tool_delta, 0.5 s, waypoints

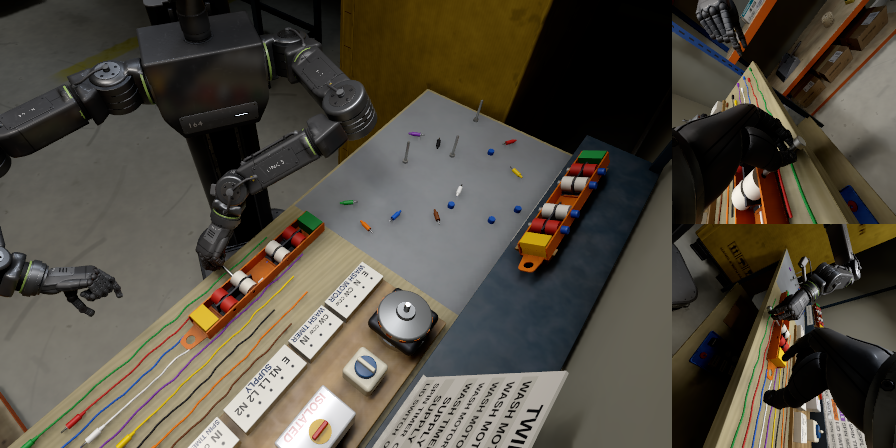R -456 777 399, 37 88 -30, 80 -14 58, 31, tips 13 10 105, 13 69 106, 5 37 62, -8 33 55, -18 32 50. L -271 857 545, 8 99 -7, 66 0 75, 3, tips 12 -30 105, 20 -46 105, 5 -46 105, -9 -36 47, -18 -35 43. Base. Camera 1748, 1 79 61, 100 -1 0

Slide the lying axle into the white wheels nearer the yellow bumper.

R499500501500500500500t500499500i500500500m500500500r500500499l500500500 L497501501500498495497t498487496i499504499m499508496r500501500l500500500 B500500500
